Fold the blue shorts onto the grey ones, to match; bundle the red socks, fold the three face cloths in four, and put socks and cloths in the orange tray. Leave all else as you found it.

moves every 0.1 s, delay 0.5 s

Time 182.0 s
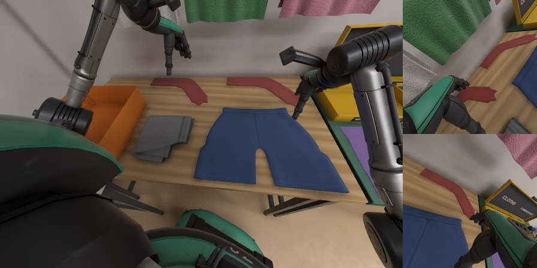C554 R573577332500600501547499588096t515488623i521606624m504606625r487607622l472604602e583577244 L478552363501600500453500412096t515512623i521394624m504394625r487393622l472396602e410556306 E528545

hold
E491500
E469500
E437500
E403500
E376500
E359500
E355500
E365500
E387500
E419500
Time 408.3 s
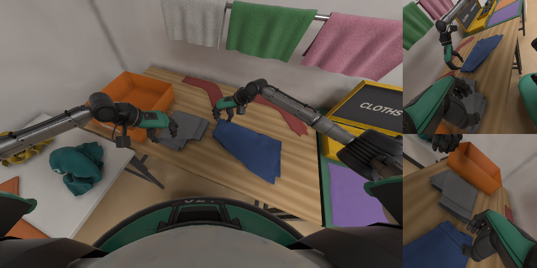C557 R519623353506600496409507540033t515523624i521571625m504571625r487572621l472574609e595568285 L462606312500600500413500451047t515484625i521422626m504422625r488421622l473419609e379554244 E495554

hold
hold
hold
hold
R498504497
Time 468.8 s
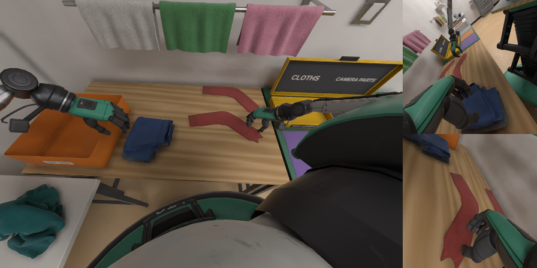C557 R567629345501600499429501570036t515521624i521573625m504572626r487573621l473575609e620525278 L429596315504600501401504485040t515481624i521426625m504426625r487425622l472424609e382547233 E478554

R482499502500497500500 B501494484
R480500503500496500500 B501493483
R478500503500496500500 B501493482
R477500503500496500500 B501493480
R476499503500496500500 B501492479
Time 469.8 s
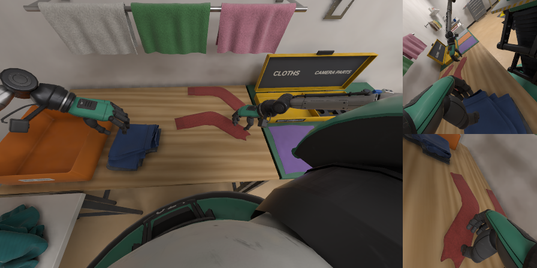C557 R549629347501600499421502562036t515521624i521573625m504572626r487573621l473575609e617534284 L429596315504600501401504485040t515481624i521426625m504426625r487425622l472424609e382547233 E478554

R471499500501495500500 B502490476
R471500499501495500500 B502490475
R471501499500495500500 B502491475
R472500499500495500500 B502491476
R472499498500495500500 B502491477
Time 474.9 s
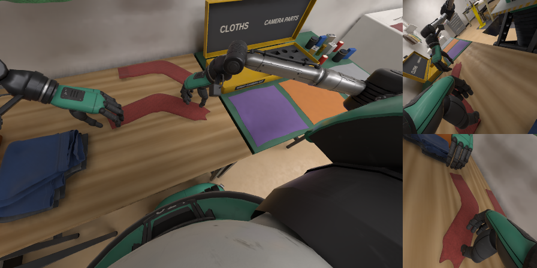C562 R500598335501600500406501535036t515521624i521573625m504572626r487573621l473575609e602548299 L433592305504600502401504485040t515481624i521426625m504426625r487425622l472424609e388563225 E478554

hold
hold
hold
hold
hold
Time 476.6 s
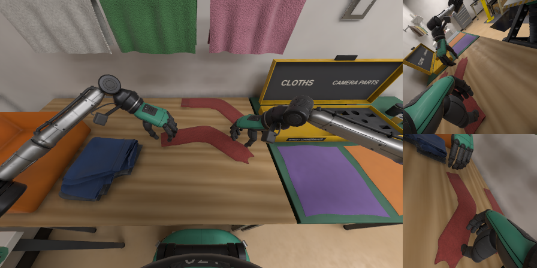C550 R539601328501600499428501569035t515522624i521572625m504571626r487572621l473574609e619552255 L466595328503600500400503507030t515475624i521430625m504429625r487429622l472427609e396567265 E500541

R504497513500503500500 L504497527501484500500
R504497514500504500500 L504498528501483500500
R504498515501504500500 L505499529501483501500
R504499515501504500500 L505500529500483501500
R505499515500504500500 L505499530500482501500
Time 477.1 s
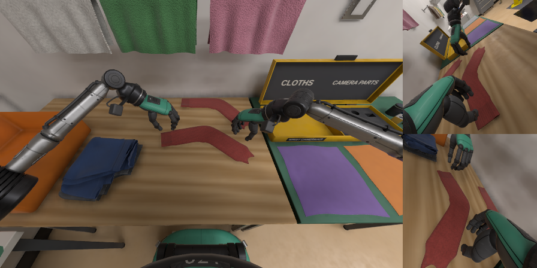C550 R541599334500600500431500573035t515522624i521572625m504571626r487572621l473574609e618553258 L468594340502600500402502479032t515476624i521430625m504429625r487429622l472427609e399567270 E500541

R505499515500503500500 L505499531501482500500
R504499515500503500500 L506500531501483500500
R504500515501504500500 L506502530501484501500
R504501514501504500500 L506503530501484501500
R504501514500503500500 L506503530501484501500
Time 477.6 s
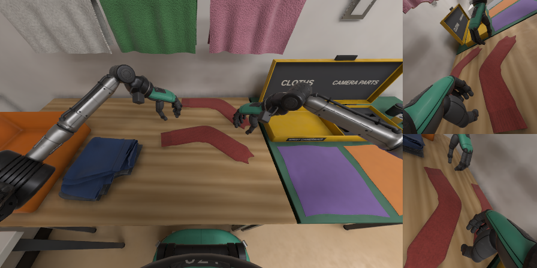C550 R543598342500600500437500577035t515522624i521572625m504571626r487572621l473574609e616554261 L471594356501600500414501450032t515476624i521430625m504429625r487429622l472427609e406566276 E500541

R504502514500503500500 L506505530500484501500
R503502513500503500500 L506505529501485500500
R504503512500504499500 L505506528501486500500
R504503512 L505507527501487501500
R503503511501503500500 L505506526500487501500
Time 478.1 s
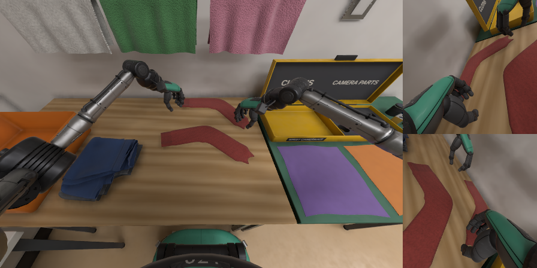C550 R546598350500600500441500581035t515522624i521572625m504571626r487572621l473574609e613555265 L474595372501600500433500426032t515476624i521430625m504429625r487429622l472427609e416564283 E500541

R503503511501503500500 L506506525500488500500
R503503510500503500500 L505507523501489500500
R503503509500502500500 L504507522501490501500
R502503508500502500500 L504506520501491501500
R502503508500502500500 L504505518501492501500
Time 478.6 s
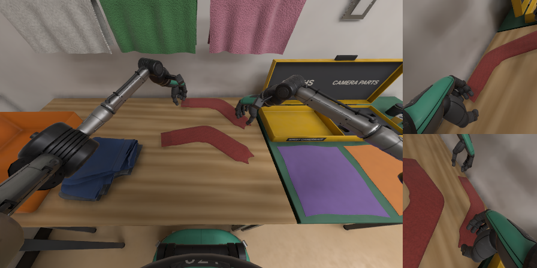C550 R548600356500600500446500584035t515522624i521572625m504571626r487572621l473574609e610556268 L477598387500600499454500411032t515476624i521430625m504429625r487429622l472427609e429560290 E500541

R502502506 L503504514501494501500
R501501503501501500500
L500500502501499500500
hold
L500500500500500500500
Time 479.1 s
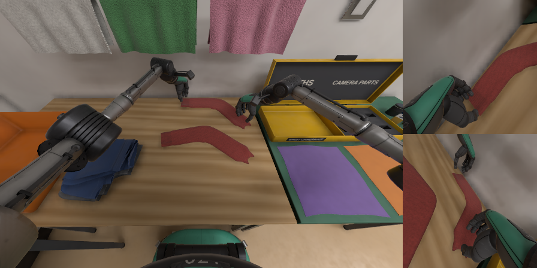C550 R549602361500600499450500587035t515522624i521572625m504571626r487572621l473574609e607557270 L479601398500600499470499405032t515476624i521430625m504429625r487429622l472427609e445551295 E500541

hold
hold
L499500500
hold
R499502500 L500503500
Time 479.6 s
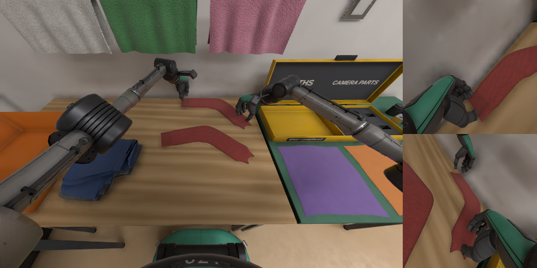C550 R549602362500600500451500587035t515522624i521572625m504571626r487572621l473574609e607557270 L480602400500600500473500404032t515476624i521430625m504429625r487429622l472427609e449548296 E500541

R499506501 L500506500
R498510502 L500509499
R498512502 L500511499500499500500
R497511501 L500511500
R498509501 L500509500
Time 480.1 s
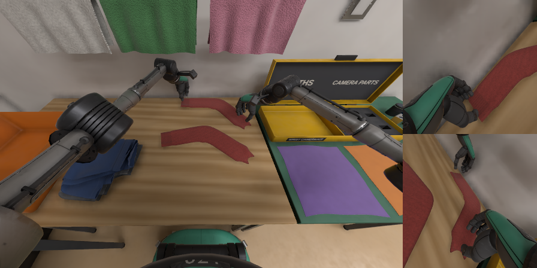C550 R549602362500600500451500587035t515522624i521572625m504571626r487572621l473574609e607557270 L480603400500600500473500404032t515476624i521430625m504429625r487429622l472427609e450548296 E500541

R499506501 L500506499
hold
L500500500
hold
hold
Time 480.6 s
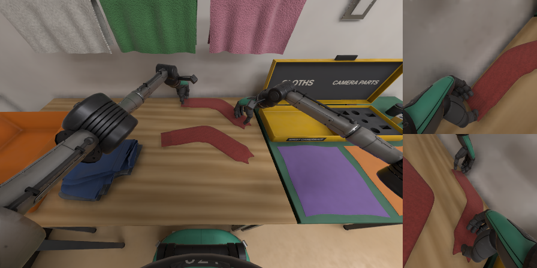C550 R548608363500600500451500587035t515522624i521572625m504571626r487572621l473574609e605560271 L480608400500600500474500404032t515476624i521430625m504429625r487429622l472427609e453547296 E500541

hold
hold
R500500500 L500500500
R500502500 L500502500
R500504500e501498501 L501503500e501500500
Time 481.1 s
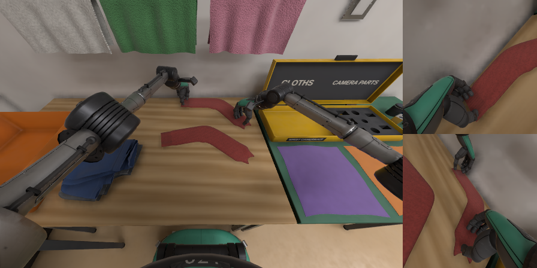C550 R548609364500600500451500587035t515522624i521572625m504571626r487572621l473574609e605560271 L480609400500600500474500404032t515476624i521430625m504429625r487429622l472427609e454547296 E500541

R500505499 L501504500e501501499
R501504500 L499504499e502500500
R500504500 L500503499
R500499499 L500499500
hold
hold
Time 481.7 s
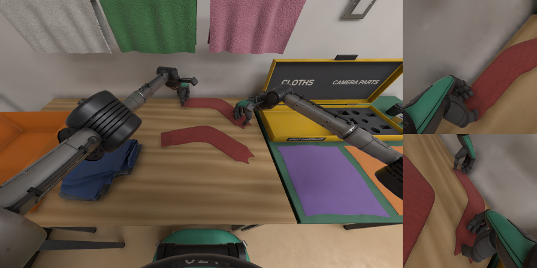C550 R548610363500600500451500587035t515522624i521572625m504571625r487572621l473574609e605559271 L480610400500600500474500404032t515476624i521430625m504429625r487429622l472427609e455547296 E500541

hold
R500500500
hold
Rm499501500
R501501500 L500501500
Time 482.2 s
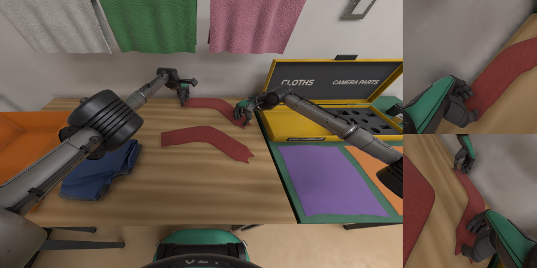C550 R548610363500600500451500587034t515522624i521571625m504571625r487572621l473574609e605559271 L480610400500600500474500404032t515476624i521430625m504429625r487429622l472427609e456546296 E500541

L500503500
R500502500 L500504499
R500502500499500500500 L500504499
R500502500
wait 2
Rt500501500i500499500m501499500r500499500l500498500 Li500501500m500501500r500502500l501502500
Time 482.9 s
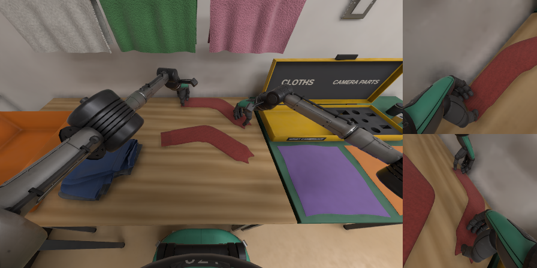C550 R548609363500600501451499587035t515522624i521571625m504572625r487572621l473574609e605559271 L480610400500600500474500404032t515476624i521430625m504429625r487429622l472427609e456546296 E500541

Rt500504500i500496500m500495500r500496500l500495500 L500504499t500496500i500504500m500504500r500506500l501505500
R500503500l500495500
Rt500504500i500496500r500495500l500495500 Li500504500m500504500r500506500l500505500
Rt500504500i500496500m500496500r500496500l500495500 Lt501496500i500504500m500504500r500506500l500505500
Rt500504500i500496500m500496500r500496500l500495500 Lt501496500i500504500m500504500r500506500l500505500
R501504500t500504500i500496500m500496500r500496500l500495500 Li500504500m500504500r500506500l500505500
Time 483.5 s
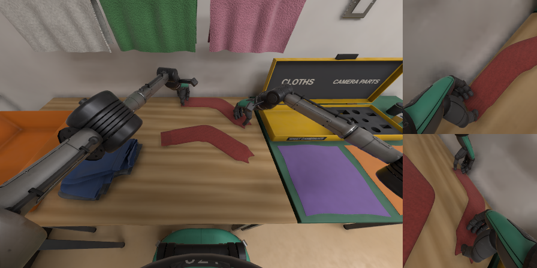C550 R548610363500600500451500587033t515523624i521571625m504571625r488571621l473572609e605559271 L480610400500600500474500404031t514476624i521431625m504430625r487431622l473429609e455547296 E500541

Rt500504500i500496500m500496500r500496500l500495500 Lt500496500i500504500m500504500r500506500l500505500
Rt500504500i500496500m500496500r500496500l500495500 Lt500496500i500504500m500504500r500506500l500505500
Rt500504500i500496500m500496500r500495500l500495500 L499505500t500495500i500504500m500504500r500506500l500506500
Rt500504500i500496500m500496500r500495500l500495500 Lt500495500i500505500m500504500r500506499l500506500
Rt500504500i500496500m500496500r500495500l500495500 Lt500495500i500505500m500504500r500506499l500506500
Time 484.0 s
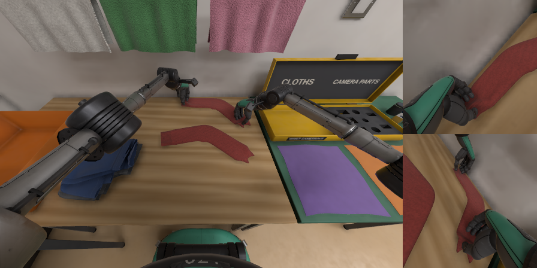C550 R548610364499600500451500587021t515529624i521564625m504564625r488564621l473564609e605559271 L480610400500600500474500404020t515471624i521436625m504437625r487441622l473437609e454547296 E500541

Rt500504500i500496500m500496500r500495500l500495500 Lt500495500i500505500m500504500r500505500l500506500
Rt500505500i500496500m500496500r500495500l500495500 Lt500494500i500505500m500504500l500506500
R500503500t500505500i500496500m500496500r500495500l500495500 L498504500t500494500i500505500m500504500
Rt500505500i500495500m500496500r500495500l500496500 Lt500494500i500505500m500504501
R500504500t500506500i500495500m500495500r500495500 Lt500493499i500506499m500505500
